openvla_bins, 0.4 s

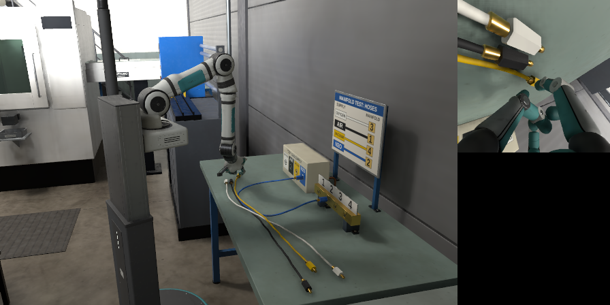R 46 107 2078, 20 50 84, 17 -87 47, 39, tips 0 28 100, 16 -5 146, 16 21 108, -16 22 108, -16 -5 147. Base. Camera 776, -2 -95 -30

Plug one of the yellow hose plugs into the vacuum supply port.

130 141 138 127 129 129 62 128 128 128 128 128 128 128 128 128 128 128 128 128 128 128 128 128 128
